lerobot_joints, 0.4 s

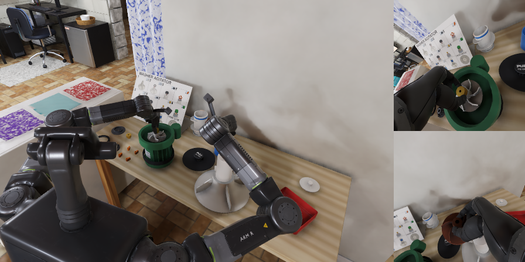R joints 93 43 -56 111 -136 86 -62, 612 -158 366, 55 56 -62, 71 -70 0, 11, tips 15 29 124, 15 65 125, 7 45 63, -10 43 56, -22 42 51. L joints 107 28 -93 77 63 -77 67, 672 162 201, 0 1 -100, -96 -27 0, 9, tips 16 -30 124, 15 -64 125, 7 -44 63, -10 -43 56, -22 -42 51. Torso joints 190. Base. Camera -158 -365 928, 74 28 -61, 37 -93 2
{"right_j1.pos": 92.9, "right_j2.pos": 43.4, "right_j3.pos": -56.4, "right_j4.pos": 110.7, "right_j5.pos": -135.9, "right_j6.pos": 86.3, "right_j7.pos": -62.1, "right_grip.pos": 12, "right_thumb_x.pos": 14.7, "right_thumb_y.pos": 28.8, "right_thumb_z.pos": 124.3, "right_index_x.pos": 14.9, "right_index_y.pos": 64.6, "right_index_z.pos": 125.5, "right_middle_x.pos": 6.7, "right_middle_y.pos": 45.1, "right_middle_z.pos": 62.9, "right_ring_x.pos": -9.7, "right_ring_y.pos": 42.7, "right_ring_z.pos": 56.0, "right_little_x.pos": -22.1, "right_little_y.pos": 42.1, "right_little_z.pos": 50.6, "left_j1.pos": 106.6, "left_j2.pos": 28.2, "left_j3.pos": -92.7, "left_j4.pos": 76.5, "left_j5.pos": 62.6, "left_j6.pos": -76.9, "left_j7.pos": 67.0, "left_grip.pos": 9, "left_thumb_x.pos": 15.8, "left_thumb_y.pos": -29.9, "left_thumb_z.pos": 123.8, "left_index_x.pos": 15.0, "left_index_y.pos": -63.5, "left_index_z.pos": 125.3, "left_middle_x.pos": 6.9, "left_middle_y.pos": -44.4, "left_middle_z.pos": 63.0, "left_ring_x.pos": -9.8, "left_ring_y.pos": -43.1, "left_ring_z.pos": 56.3, "left_little_x.pos": -21.5, "left_little_y.pos": -41.8, "left_little_z.pos": 50.9, "t1.pos": 189.9, "forward.pos": 0.0, "left.pos": 0.0, "turn_left.pos": 0.0}

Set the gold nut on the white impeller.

{"right_j1.pos": 92.9, "right_j2.pos": 43.4, "right_j3.pos": -56.4, "right_j4.pos": 110.7, "right_j5.pos": -136.0, "right_j6.pos": 86.3, "right_j7.pos": -62.1, "right_grip.pos": 0, "right_thumb_x.pos": 17.8, "right_thumb_y.pos": 51.0, "right_thumb_z.pos": 116.8, "right_index_x.pos": 18.9, "right_index_y.pos": 40.9, "right_index_z.pos": 116.6, "right_middle_x.pos": 6.6, "right_middle_y.pos": 45.2, "right_middle_z.pos": 62.9, "right_ring_x.pos": -10.2, "right_ring_y.pos": 42.6, "right_ring_z.pos": 56.6, "right_little_x.pos": -21.9, "right_little_y.pos": 42.1, "right_little_z.pos": 50.4, "left_j1.pos": 106.6, "left_j2.pos": 29.5, "left_j3.pos": -92.9, "left_j4.pos": 77.2, "left_j5.pos": 63.7, "left_j6.pos": -73.9, "left_j7.pos": 63.3, "left_grip.pos": 0, "left_thumb_x.pos": 15.7, "left_thumb_y.pos": -28.4, "left_thumb_z.pos": 124.0, "left_index_x.pos": 15.1, "left_index_y.pos": -64.4, "left_index_z.pos": 125.2, "left_middle_x.pos": 6.9, "left_middle_y.pos": -44.5, "left_middle_z.pos": 63.0, "left_ring_x.pos": -9.9, "left_ring_y.pos": -43.3, "left_ring_z.pos": 56.2, "left_little_x.pos": -20.7, "left_little_y.pos": -41.0, "left_little_z.pos": 51.6, "t1.pos": 190.3, "forward.pos": -0.2, "left.pos": 0.1, "turn_left.pos": 0.0}
